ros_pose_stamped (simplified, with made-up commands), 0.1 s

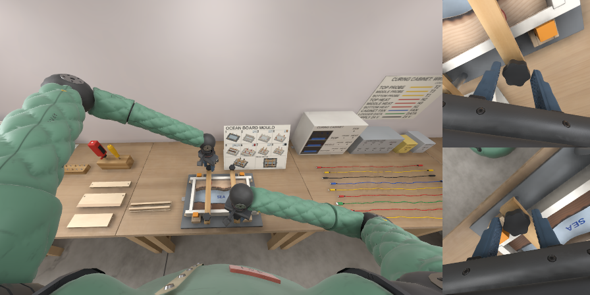R 392 -74 117, 0 0 -100, 43 90 0, 46. L 671 71 118, 0 1 -100, 61 79 1, 46. Base. Head 0 46. Camera 145 -1 836, 69 0 -72, 0 -100 0
right_pose: {position: {x: 0.3919, y: -0.0743, z: 0.1167}, orientation: {x: 0.219, y: 0.976, z: -0.001, w: 0.001}}
right_gripper: {position: 0.0457}
left_pose: {position: {x: 0.6712, y: 0.0711, z: 0.1175}, orientation: {x: 0.322, y: 0.947, z: 0.003, w: 0.000}}
left_gripper: {position: 0.0457}
base: {forward: 0.0000, left: 0.0000, turn_left: 0.000}
head: {pan: -0.001, tilt: 0.799}

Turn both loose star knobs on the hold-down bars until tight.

right_pose: {position: {x: 0.3924, y: -0.0744, z: 0.1169}, orientation: {x: -0.018, y: 1.000, z: 0.000, w: 0.001}}
left_pose: {position: {x: 0.6703, y: 0.0715, z: 0.1172}, orientation: {x: 0.084, y: 0.996, z: 0.000, w: -0.001}}
base: {forward: 0.0000, left: -0.0001, turn_left: 0.000}
head: {pan: 0.000, tilt: 0.796}
